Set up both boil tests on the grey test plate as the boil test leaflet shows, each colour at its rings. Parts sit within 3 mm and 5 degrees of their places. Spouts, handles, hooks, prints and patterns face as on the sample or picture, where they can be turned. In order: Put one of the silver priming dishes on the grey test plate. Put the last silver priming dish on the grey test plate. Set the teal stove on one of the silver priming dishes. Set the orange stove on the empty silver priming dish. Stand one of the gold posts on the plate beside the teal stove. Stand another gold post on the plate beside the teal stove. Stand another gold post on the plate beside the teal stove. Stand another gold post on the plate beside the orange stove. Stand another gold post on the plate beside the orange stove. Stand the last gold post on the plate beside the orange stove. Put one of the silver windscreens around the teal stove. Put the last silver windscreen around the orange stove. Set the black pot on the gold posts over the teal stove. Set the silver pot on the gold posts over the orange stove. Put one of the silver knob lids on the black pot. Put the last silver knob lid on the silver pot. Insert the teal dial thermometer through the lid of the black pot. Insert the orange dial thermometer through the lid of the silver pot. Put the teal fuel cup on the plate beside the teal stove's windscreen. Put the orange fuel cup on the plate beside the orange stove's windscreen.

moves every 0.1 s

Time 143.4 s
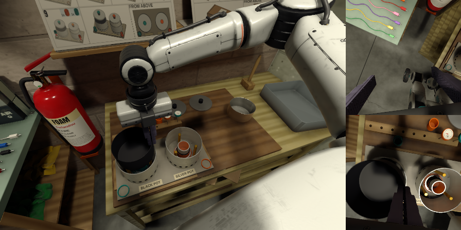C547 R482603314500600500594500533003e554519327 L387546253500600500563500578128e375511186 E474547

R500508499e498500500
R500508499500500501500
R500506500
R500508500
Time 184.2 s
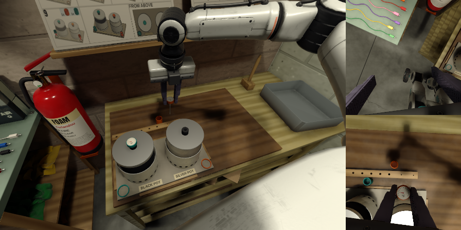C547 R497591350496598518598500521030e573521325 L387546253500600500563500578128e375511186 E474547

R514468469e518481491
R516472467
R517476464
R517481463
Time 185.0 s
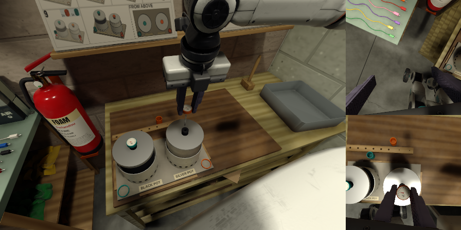C547 R509578324496598517598500521030e587514318 L387546253500600500563500578128e375511186 E474547

R502504496
hold
R500500500
hold
R499502500
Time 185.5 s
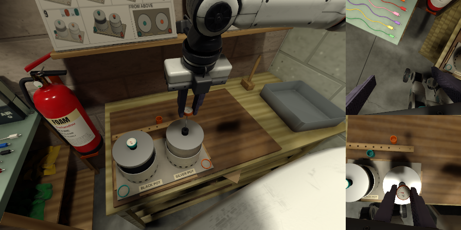C547 R510578323496598517598500522030e587514318 L387546253500600500563500578128e375511186 E474547

R499506499502501499500
R500508499
R500507499e498498500
R500509500
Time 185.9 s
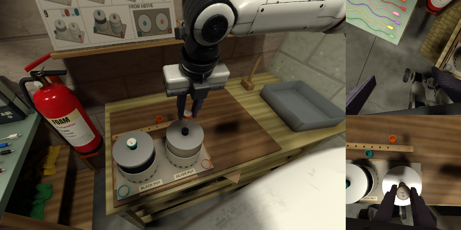C547 R510581323497598519598499521030e586514319 L387546253500600500563500578128e375511186 E474547

R500513500
R500521500
R500529500
R500530500
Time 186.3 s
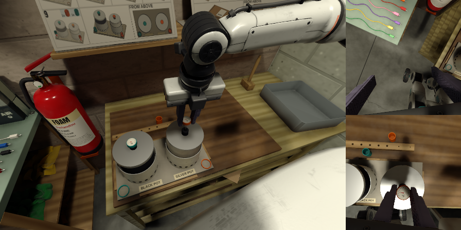C547 R510591323497598519598499521030e586518320 L387546253500600500563500578128e375511186 E474547

R500525500
R500517500
R499510499
R500505500
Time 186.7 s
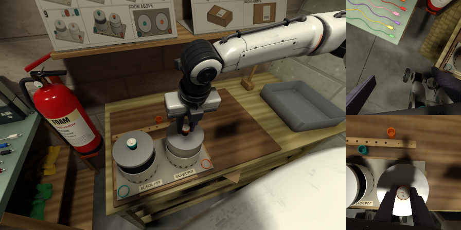C547 R509599323497598519598499521030e585522321 L387546253500600500563500578128e375511186 E474547

R500502500
hold
hold
R500501500500500500513
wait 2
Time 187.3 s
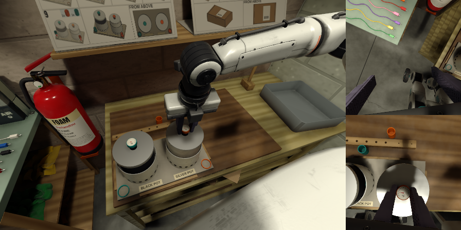C547 R509599323497598519598499521030e585522321 L387546253500600500563500578128e375511186 E474547

hold
R500498500
R500488500
R498478501e499487497
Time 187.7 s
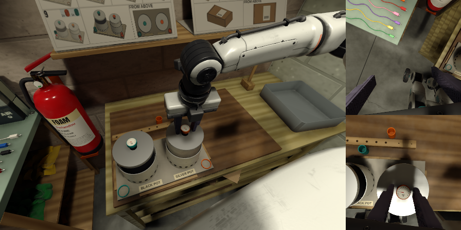C547 R509597323497598519598499521043e585521321 L387546253500600500563500578128e375511186 E474547

R487477505
R473483511499499501500
R461493516497498500500
R453502518496498499500
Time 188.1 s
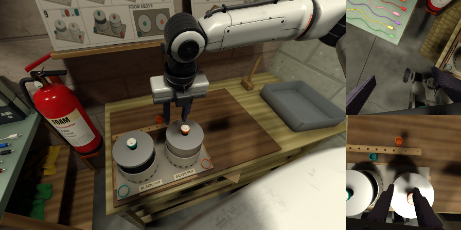C547 R499590328497599517598500522043e575517323 L387546253500600500563500578128e375511186 E474547

R451510518496497499500
R452517518496496500503
R455524517495496500500e454514505
R459530516495496499500e455517502
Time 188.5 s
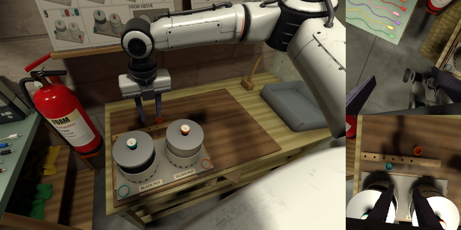C547 R478597335498600508596500527046e554521327 L387546253500600500563500578128e375511186 E474547

R465537514496496499500e459522500
R470543512496496499500
R479547509497497500500
R486547506498498500500
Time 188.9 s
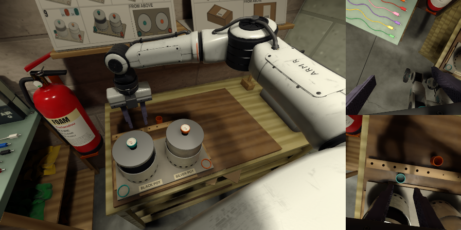C547 R465614340500600501595500532046e537532326 L387546253500600500563500578128e375511186 E474547

R493540503499499500500
R497530502
R500516501
hold
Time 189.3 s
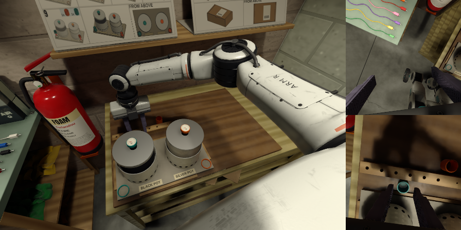C547 R462628341500600500594500533046e533541325 L387546253500600500563500578128e375511186 E474547

hold
hold
R500507500e498500499
R500513499
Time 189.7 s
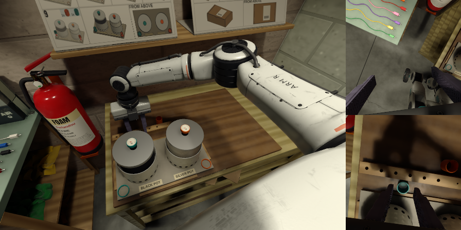C547 R463630341500600500594500533046e533541325 L387547253500600500563500578128e375511186 E474547

R499516499
R500515500
R500509500
hold
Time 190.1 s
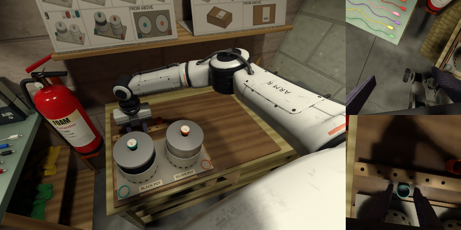C547 R462636341500600500594500533046e532545325 L387548253500600500563500578128e375512186 E474547

hold
R500499500500500500479
hold
R500500500
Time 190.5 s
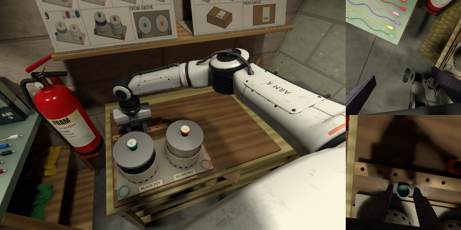C547 R462636341500600500594500533046e532545325 L387547253500600500563500578128e375512186 E474547

hold
hold
hold
R500499500
R500491500
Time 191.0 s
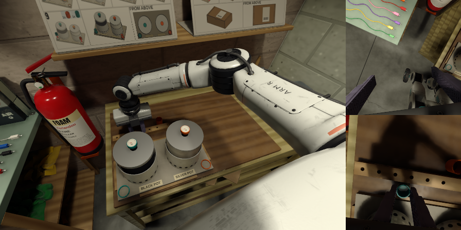C547 R462635341500600500594500533030e532545325 L387547253500600500563500578128e375512186 E474547

R500481500
R500469500
R500459499
R500452497500501500500e505472501
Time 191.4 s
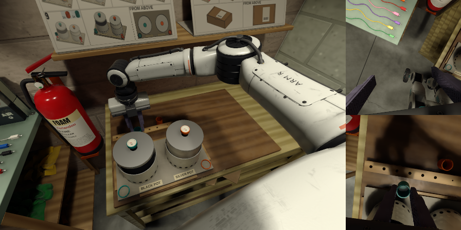C547 R462620340500600500595500533030e534538326 L387547253500600500563500578128e374511186 E474547

R500448494499502500500e504469500
R500445491499502499500
R500446487500503499500
R500451481500503500500
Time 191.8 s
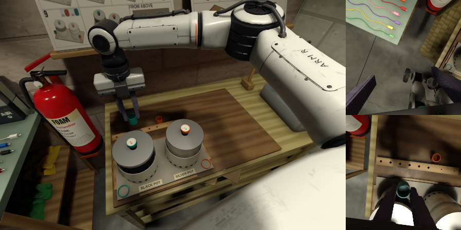C547 R462595336500600501596500529030e536524325 L387546253500600500563500578128e375511186 E474547

R499453475499504500500e503473495
R499459466499504499500
R499467458500504499500
R499479452500504500500
